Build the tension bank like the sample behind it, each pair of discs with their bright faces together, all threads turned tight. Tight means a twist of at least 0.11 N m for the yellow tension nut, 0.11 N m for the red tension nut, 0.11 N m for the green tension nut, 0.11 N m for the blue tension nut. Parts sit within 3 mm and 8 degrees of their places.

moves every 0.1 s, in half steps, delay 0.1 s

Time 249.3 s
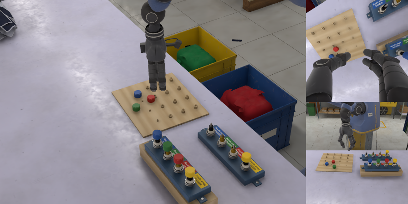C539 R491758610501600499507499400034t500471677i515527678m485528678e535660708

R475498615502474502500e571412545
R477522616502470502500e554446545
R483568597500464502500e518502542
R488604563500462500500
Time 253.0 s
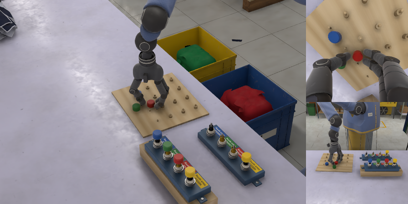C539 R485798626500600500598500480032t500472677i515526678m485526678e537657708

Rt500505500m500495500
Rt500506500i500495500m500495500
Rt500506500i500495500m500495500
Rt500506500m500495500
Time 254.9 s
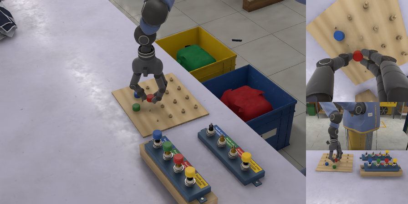C539 R485783626500600500600500493019t500478676i515520678m485519678e542649708

R506362481500444500500e553412468
R507364465498434500500e552414453
R512400429498422500500
R519444394500410500500
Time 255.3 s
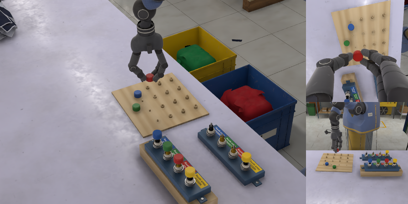C539 R486760617500600500593500536019t500478676i515520678m485519678e553631699

R530478371500398500500
R540490367498390500500
R556494372498386502500
R569494377496384501500
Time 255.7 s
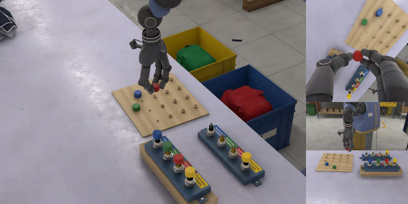C539 R494758590500600501541499591019t500478676i515520678m485519678e557622673

R582494384496382501500e535468397
R593494392496382499500e534474411
R607496403496382499500e515492444
R614496417496384499500e491510474
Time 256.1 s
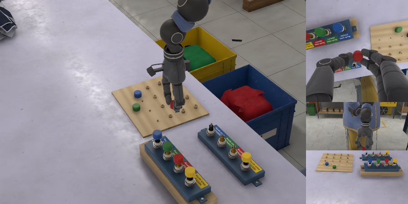C539 R513758566500600501458499591019t500478676i515520678m485519678e564616655

R624498429496386499500e466528495
R630498438498390500500e446548506
R634502449498396500500e431564507
R631512459498404498500e423576497
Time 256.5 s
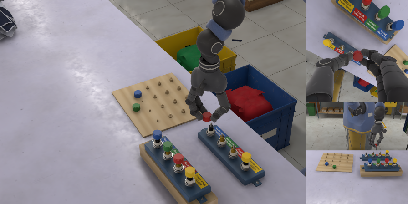C539 R540759553499600500405499533019t500478676i515520678m485519678e557623654

R599540473498420498500e422584484
R562568486500440498500e443570470
R529572496500464498500e465548471
R513554498
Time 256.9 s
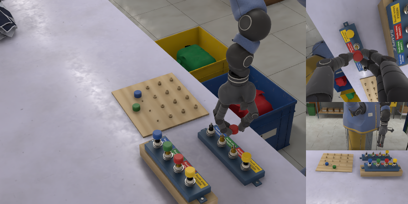C539 R555770549500600501401500487019t500478676i515520678m485519678e546635649

R506534501
R504522503
R502514502
R502510502
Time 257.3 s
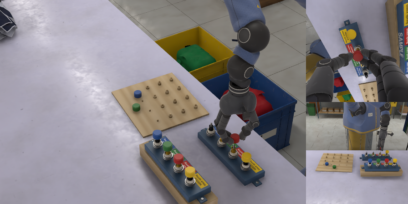C539 R555777549500600500401500487019t500478676i515520678m485519678e544638647

R502508502
R504506501
R504502501
R504500501
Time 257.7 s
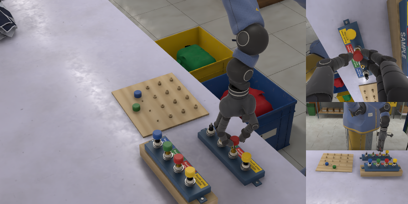C539 R555779549500600500401500487019t500478676i515520678m485519678e544638646

hold
hold
R502498500
hold
hold
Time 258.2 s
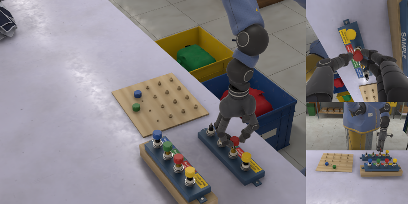C539 R555779549500600500401500487019t500478676i515520678m485519678e544639646

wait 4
R502500502
R501504504
R501508504
R504508503500498500500
R504510501500492500500
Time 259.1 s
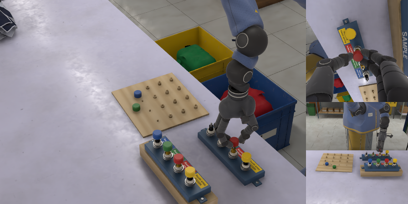C539 R555781549500600500401500487019t500478676i515520678m485519678e543639646

R504508501500484500500
R502506500500482500500
R502502502500482502500
R502500502498488502500
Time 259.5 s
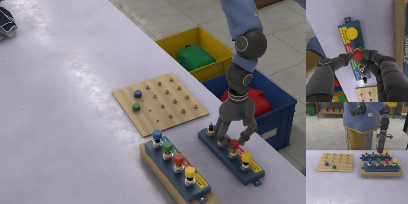C539 R555783549500600500403500476019t500478677i515520678m485518678e543639645

hold
hold
R502498500502534500500
R504498501502568500500e482526500
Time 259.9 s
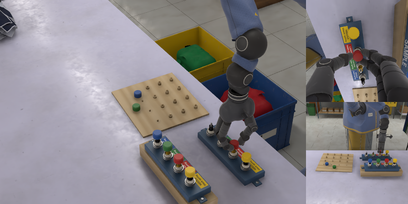C539 R555783549500600500402500480018t500478676i515520678m485518678e543640645

R504498501500590500500
R502500500500596500500
R502498500500598500500e471540504
R502498498500600500500
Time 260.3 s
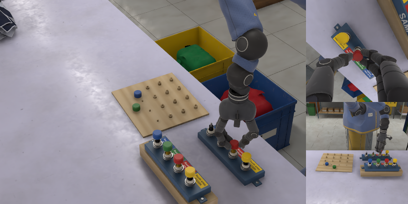C539 R555783548500600500411500546018t500478676i515520678m485518678e539645646

R502500500500600498500e475538505
R502498500500598500500
R502498500500598500500
R500498500502600500500e484528501
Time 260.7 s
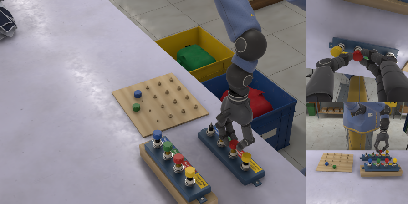C539 R555783548500600500463500593018t500478677i515519677m485518678e535651648

R500498500502600500500
R500500500500600500500
R500498500500598500500
R500498502500598500500e485526501
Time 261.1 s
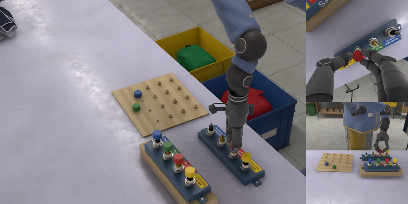C539 R554783548500600500526500597018t500478676i515520677m485518678e532655648

R500500502502600500500
R500498502500600500500
R500498502500598500500e487524504
R500498502500598500500
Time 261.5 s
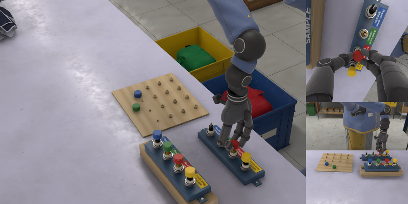C539 R554783548500600500588500548018t500478676i515520678m485518678e530659649

R499498504502600500500
R501498504502600500500e489520502
R502498502500598500500
R501498504500598500500
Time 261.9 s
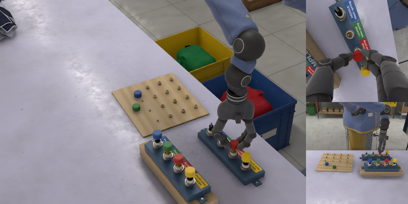C539 R554783548500600500598500478018t500479676i515520678m485519678e528662650

R503498505500600500500e489522502
R504498503502600500500
R504498503502598500500
R504498503500598500500e491520502
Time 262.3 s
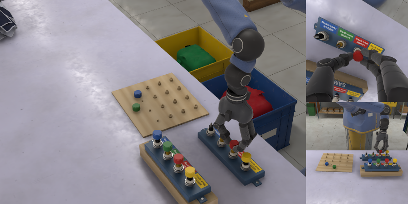C539 R554783549500600500559500419018t500479676i515520678m485519678e527665650

R504498503500600500500
R504498503500600500500
R504498503500598500500e492520500
R504498503500598500500
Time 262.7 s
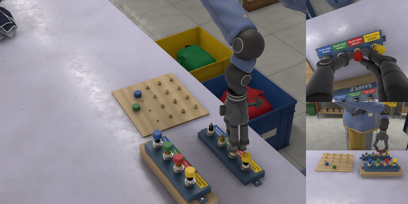C539 R554783549500600500500500400018t500479676i515520678m485519678e525668651

R504498501500588500500t500506498i500495498m500495498
R504498501500568500500t500501500i500499500m500499500e509480496
R502498500500542500500t500499500i500501500m500502500e515468495
R502498502500518500500t500498500i500503500m500503500
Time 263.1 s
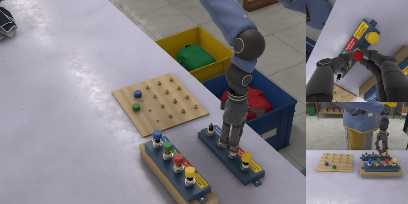C539 R554783549500600500446500416020t500478677i515521678m485519678e527665651

Rt500497500i500504500m500504500
R502498500500500500500t500496500i500504500m500504500
Ri500503500
Ri500501500m500503500
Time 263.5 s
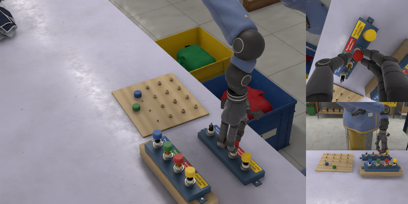C539 R554783549500600500442500418028t500474677i515525678m485523678e527664651

hold
R504496503500496500500m500502500
R504492501500470500500
R504490501500438500500
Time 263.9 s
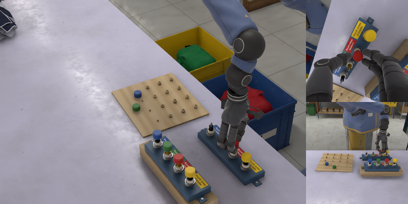C539 R554783549500600500445500416030t500473677i515526678m485525678e527664651

R502492500500414500500e515472497
R502496500500406500500
R500496500498402500500
R500496500498402500500
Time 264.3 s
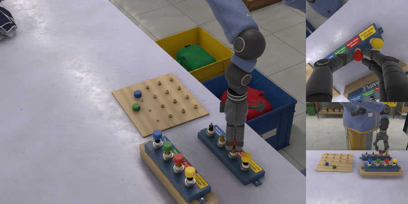C539 R554782549500600500504500400030t500473677i515526678m485526678e530658650

R500496502498402502500
R502496500500402502500e507488493
R502498500500400500500
R502498498500400500500
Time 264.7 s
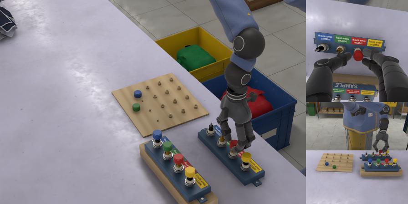C539 R554782549500600500575500434030t500473677i515526678m485526678e533654649

R502496498500400500500
R502494498498402502500
R502496498498402502500e507488495
R502498500500402500500
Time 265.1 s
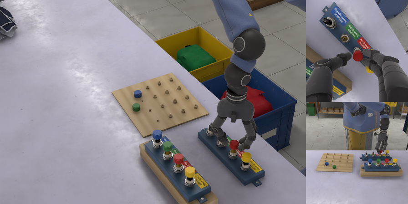C539 R554782548500600500600500491030t500473677i515526678m485526678e535650648

R504498501500400500500
R504496499498400500500
R504496499498402502500e509488496
R504496501498402502500
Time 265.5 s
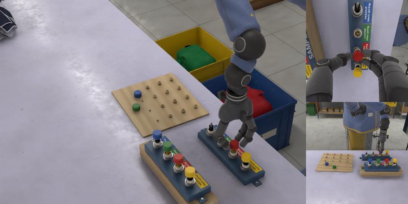C539 R554782548500600500575500566030t500473677i515526678m485526678e538646647

R504498501500400500500
R506496501500400500500
R506496499498400500500
R506496501498398502500
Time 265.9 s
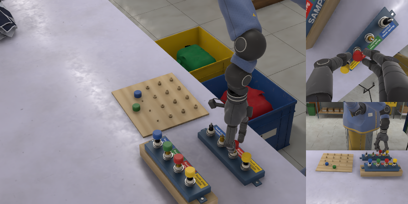C539 R554782548500600500522500598030t500473677i515526678m485526678e542641645

R504496503500396502500e514484491
R504496503500396500500
R504498501500396500500
R504498503498396500500
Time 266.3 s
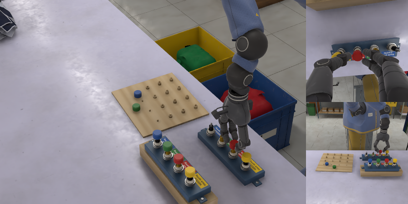C539 R554782548500600501449500586030t500473677i515526678m485526678e547636643

R505496503498396500500
R504494503498396500500
R504496503500396502500
R504496503500398502500t500503500i500498500m500498500
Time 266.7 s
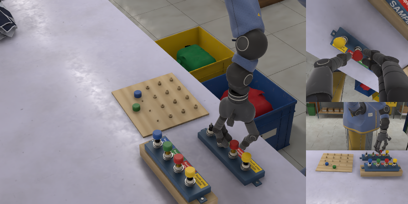C539 R555782548500600500402500518030t500473677i515526678m485526678e552630640

R504496503500418500500t500505500i500495500m500496500e492506500
R502496502498442500500t500505500m500496500e462536519
R499500504498470500500t500505500i500495500m500496500e462538517
R500500502500488500500t500502500i500501500m500496500
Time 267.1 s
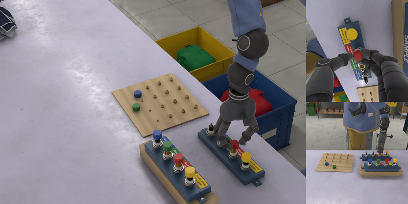C539 R555782549500600500403500475023t500477677i515522678m485523678e549633643

R504496499t500501499m500496500
Rt500501499i500502500m500496500
R504498501500504500500t500504499i500498500m500499500
R502498500500528500500t500508498i500494499m500496499e465540513
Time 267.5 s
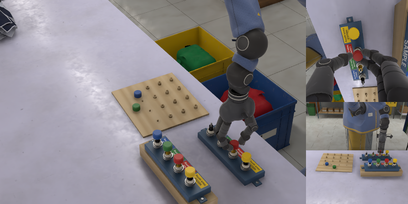C539 R555782549500600500404500472023t500476677i515523678m485520678e549633642

R502498500500560500500t500507498m500496498e465540513
R502498500500584500500t500507497i500495498m500494497
R502496498502594500500t500508497i500495498m500494497
R502496498502598500500t500510497i500495498m500494498
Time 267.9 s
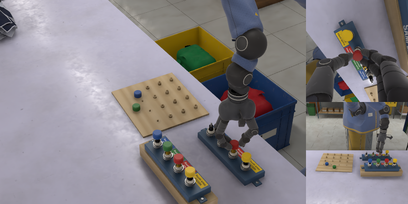C539 R555782548500600500403500526020t500478676i515520678m485519677e544639644

R502496498500598500500t500511496i500494498m500493498
R500496500500600500500t500512496i500493498m500492498
R500496500500600500500m500491497e478530506
R500496500502600500500m500492497
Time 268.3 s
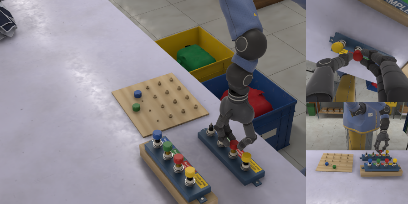C539 R555782548501600500445500583019t500478676i515520678m485519678e540644646

R500496500502598500500
R500496502502598502500e481526502
R500496502502600502500
R500496502500600500500
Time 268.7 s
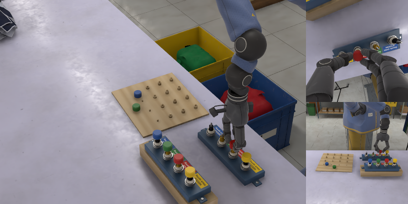C539 R554782548500600500514500599019t500478676i515520678m485519678e536648647

R500496502500598500500
R499496504502598500500
R499496504502598500500e483526503
R501496504502600500500
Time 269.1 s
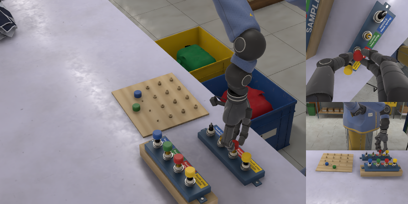C539 R554782548500600500569500572019t500479676i515520678m485520678e534652648

R501496504500600500500
R501496504500598500500
R503496505502598500500e485526505
R503496505502598500500
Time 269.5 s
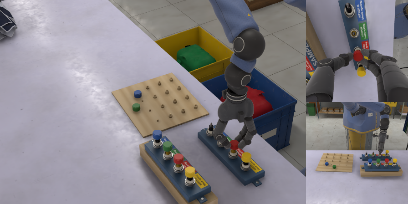C539 R554782548500600500600500500019t500479676i515521678m485520678e531656649

R503496505502598500500
R505496505500600500500i500491497m500490497
R505496503500600500500e487524506
R504496503500600500500
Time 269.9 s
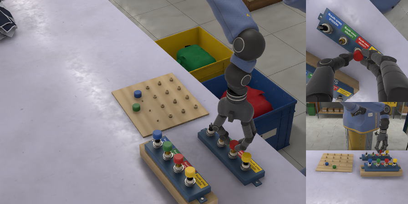C539 R554782549500600500575500434019t500479676i515521678m485520678e529660650

R505496503500598498500
R505496503500598500500
R504496501502598500500e487522502
R506496501502598500500
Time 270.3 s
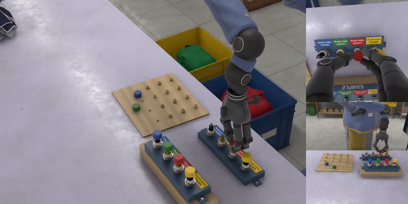C539 R554782549500600500513500401019t500479676i515521678m485520678e528663651

R504498501500600498500
R504496501500592500500t500507498i500494498m500494498
R504496501500572500500t500502500i500499500m500499500e506488499
R504496501500548500500t500499500i500501500m500501500
